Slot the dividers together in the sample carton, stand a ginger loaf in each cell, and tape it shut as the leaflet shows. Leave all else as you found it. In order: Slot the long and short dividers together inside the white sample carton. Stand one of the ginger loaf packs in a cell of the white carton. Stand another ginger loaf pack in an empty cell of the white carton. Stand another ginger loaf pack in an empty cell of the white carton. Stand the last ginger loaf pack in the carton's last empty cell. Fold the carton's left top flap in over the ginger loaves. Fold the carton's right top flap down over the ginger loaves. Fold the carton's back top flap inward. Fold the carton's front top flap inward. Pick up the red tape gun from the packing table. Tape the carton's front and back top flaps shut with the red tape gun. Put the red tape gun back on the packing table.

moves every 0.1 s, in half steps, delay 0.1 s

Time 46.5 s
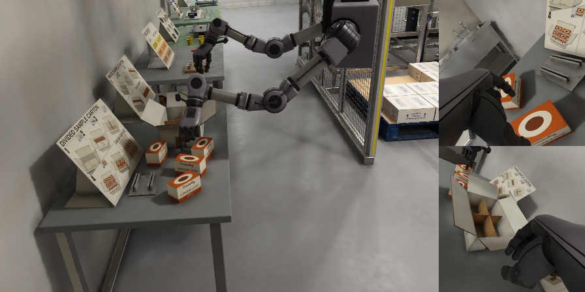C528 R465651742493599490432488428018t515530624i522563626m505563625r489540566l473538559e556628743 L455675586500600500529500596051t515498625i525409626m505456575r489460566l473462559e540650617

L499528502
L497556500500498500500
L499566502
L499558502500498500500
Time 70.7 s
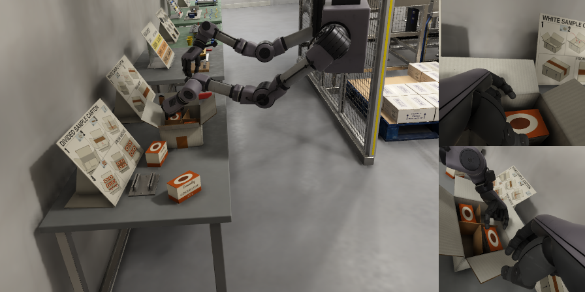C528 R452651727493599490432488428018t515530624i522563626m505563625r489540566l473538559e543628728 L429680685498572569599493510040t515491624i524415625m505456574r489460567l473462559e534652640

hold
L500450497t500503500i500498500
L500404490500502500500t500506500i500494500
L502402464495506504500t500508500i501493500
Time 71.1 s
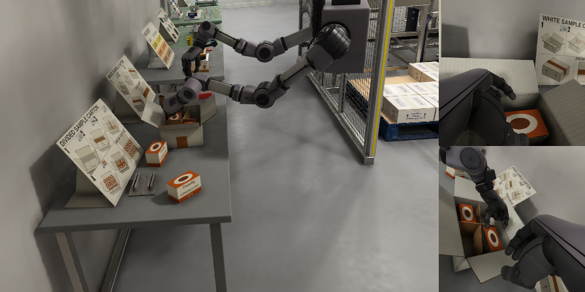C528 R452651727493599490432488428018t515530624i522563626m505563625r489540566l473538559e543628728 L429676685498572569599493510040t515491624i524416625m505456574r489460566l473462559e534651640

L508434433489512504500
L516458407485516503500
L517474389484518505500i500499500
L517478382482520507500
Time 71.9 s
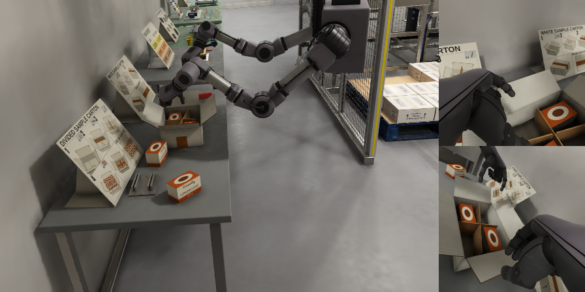C528 R452651727493599490432488428018t515530624i522563626m505563625r489540566l473538559e543628729 L434656646504585552599502488051t515499624i525409625m505456574r489460566l473462559e529653613

L516484384482520507500
L519496383482520507500
L519508383482520507500
L518520388482520507500
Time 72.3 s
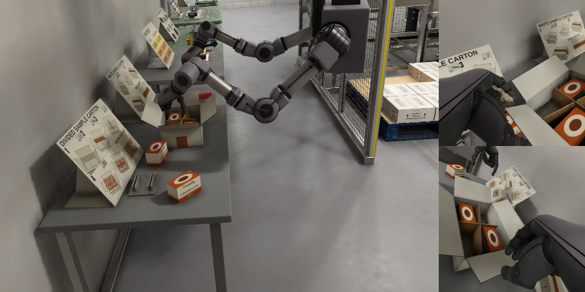C528 R452651727493599490432488428018t515530624i522563626m505563625r489540566l473538559e543628729 L438653619507592539596504473051t515499624i525409625m505456574r489460566l473462559e530650592

L518530388482520507500
L518538388482518507500
L518540388482518507500
L518540391484518508500
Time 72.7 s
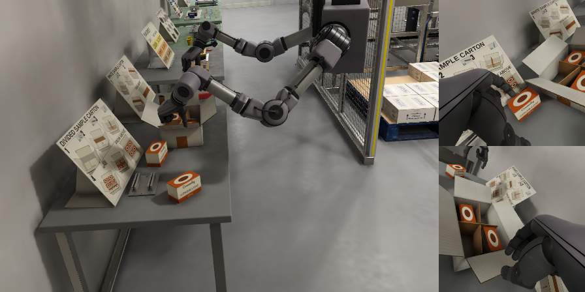C528 R452651727493599490432488428018t515530624i522563626m505563625r489540566l473538559e543628729 L442659594506597525591505459051t515499624i525409625m505456574r489460566l473462559e535646574

L518542388484518508500
L518542388482518507500
L518542388482518507500
L518542388482520507500
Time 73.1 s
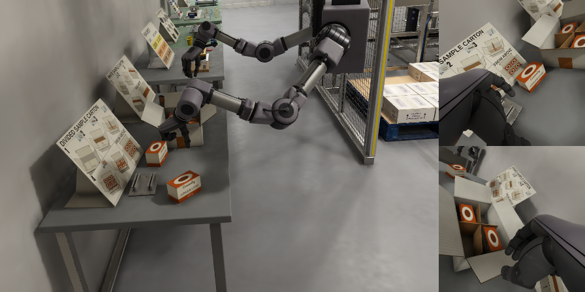C528 R452651727493599490432488428018t515530624i522563626m505563625r489540566l473538559e543628728 L446668570504599512584503446051t515499624i525409625m505456574r489460566l473462559e541641561

L516538399482518507500
L510524437489510504500
L504508478
hold
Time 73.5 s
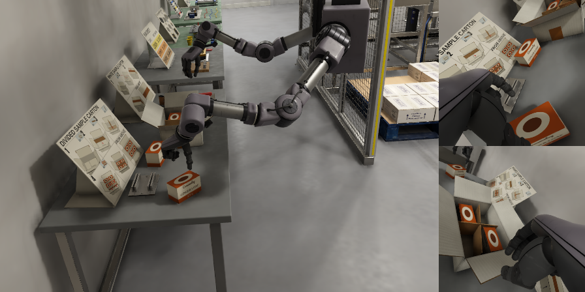C528 R452651727493599490432488428018t515530624i522563626m505563625r489540566l473538559e543628728 L449676549500600501577501436051t515499624i525409625m505456574r489460566l473462559e542636556

hold
L500528503
L499556504497498500500
L499564504
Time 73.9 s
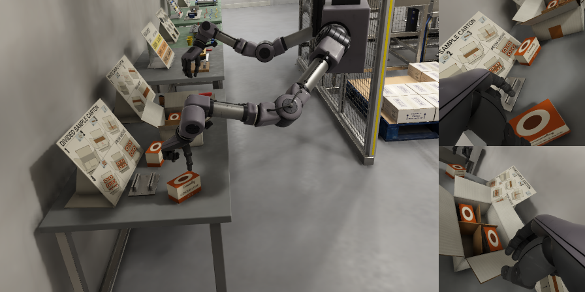C528 R452651727493599490432488428018t515530624i522563626m505563625r489540566l473538559e543628728 L449678548500600501577500436051t515499624i525409625m505456574r489460566l473462559e542637557

L498556503
L497544500
L500534500
L500520500
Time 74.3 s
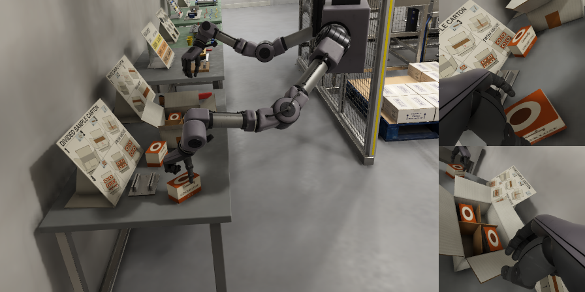C528 R452651727493599491432488428018t515530624i522563626m505563625r489540566l473538559e543628728 L449691549500600500577500437051t515499624i525409625m505456574r489460566l473462559e541641560

L500508500
hold
hold
Lt501498500i500503500
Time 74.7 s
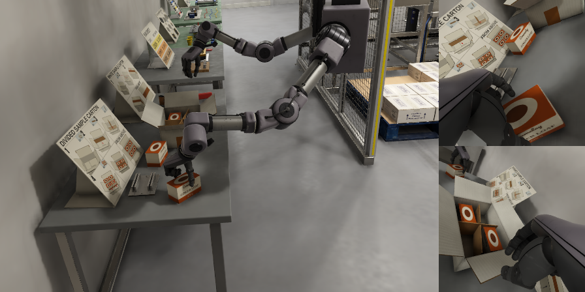C528 R452651727493599490432488428018t515530624i522563626m505563625r489540566l473538559e543628728 L449693549500600499577500437051t515499624i525409625m505456574r489460566l473462559e541641561

Lt500495500i499506500
Lt500495500
Lt500495500i500506500
Lt500495500i499506500
Li499506500
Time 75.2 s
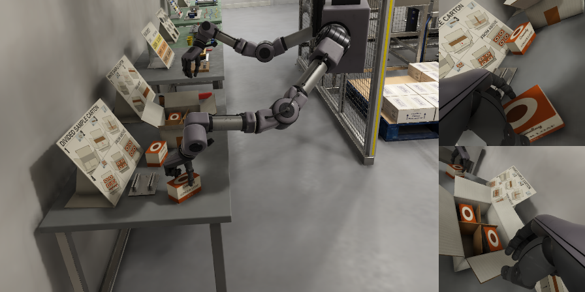C528 R452651727493599490432488428018t515530624i522563626m505563625r489540566l473538559e543628728 L449693549500600499577500437042t515493624i524416625m505456574r489460566l473462559e541641561

Lt500496500i500505500
Lt500497500i500505500
Lt500502500i500499500
Lt501488499i499513498m500500498r500500499l500500499
Lt502473496i498527494m500500497r500500497l500500497
Lt503461491i497537488m500500497
Lm500500497r500500497
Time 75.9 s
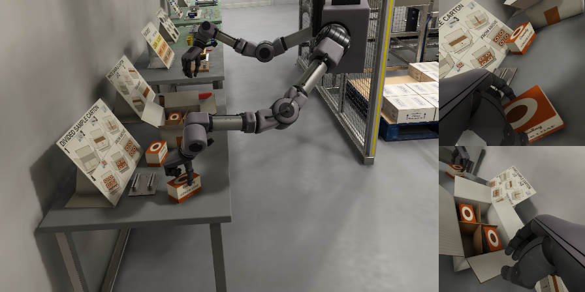C528 R452651727493599490432488428018t515530624i522563626m505563625r489540566l473538559e543628728 L449693549500600499577500437035t515489624i523422625m505456573r489460565l473462558e541641561

Lt505460490i497537487m500500497r500500497l500500498
Lm500500497l500500498
Lm500500497r500500497l500500498
Lm500500497r500500497l500499498
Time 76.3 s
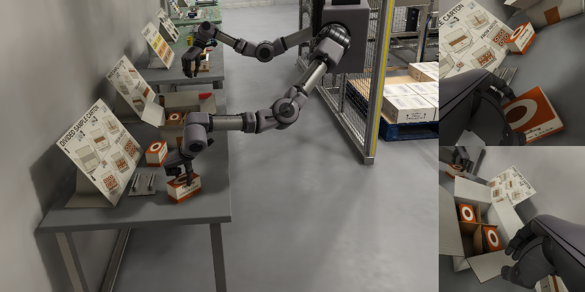C528 R452651727493599490432488428018t515530624i522563626m505563625r489540566l473538559e543628728 L449693549500600499577500437033t512488624i523423625m505456569r489460561l473462555e541641561

L500496500
L500476500m500500497r500499497l500499498
L500448500
L498424499
